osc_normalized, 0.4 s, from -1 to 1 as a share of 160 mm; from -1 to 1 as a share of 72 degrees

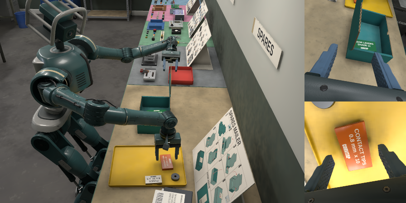R 564 -305 42, -1 0 -100, -98 -18 1, 76. L 560 266 203, -1 -88 -47, -100 0 3, 60. Base. Camera 576 -1247 944, -7 84 -54, 100 8 0

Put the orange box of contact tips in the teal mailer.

[0.002, -0.011, -0.120, -0.001, 0.002, 0.006, -0.33, 0.000, 0.000, 0.000, 0.000, 0.000, 0.000, -0.08, 0.000, 0.000, 0.000]
